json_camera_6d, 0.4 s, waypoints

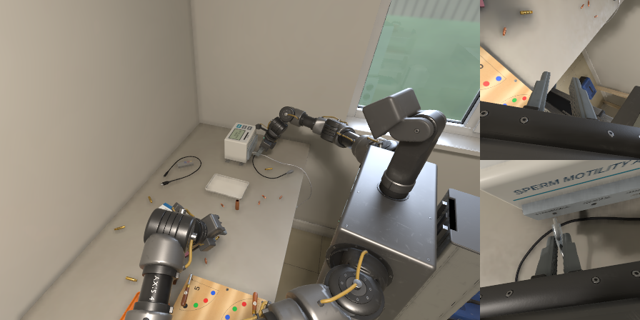R 102 -38 1496, -43 62 65, 31 -57 76, 10. L -66 221 802, 37 30 88, 81 -57 -14, 30. Base. Camera 939, 3 -79 -61
{"right": {"position": [0.102, -0.038, 1.496], "rotation": [-0.847, -0.530, -0.050, 0.314, -0.574, 0.756], "gripper": 0.010}, "left": {"position": [-0.066, 0.221, 0.802], "rotation": [-0.457, -0.766, 0.452, 0.811, -0.567, -0.143], "gripper": 0.030}, "base": [0.000, 0.000, 0.000]}

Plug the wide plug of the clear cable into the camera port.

{"right": {"position": [0.102, -0.038, 1.496], "rotation": [-0.846, -0.530, -0.050, 0.314, -0.573, 0.757], "gripper": 0.000}, "left": {"position": [-0.066, 0.221, 0.802], "rotation": [-0.456, -0.767, 0.452, 0.811, -0.567, -0.143], "gripper": 0.030}, "base": [0.000, 0.000, 0.000]}
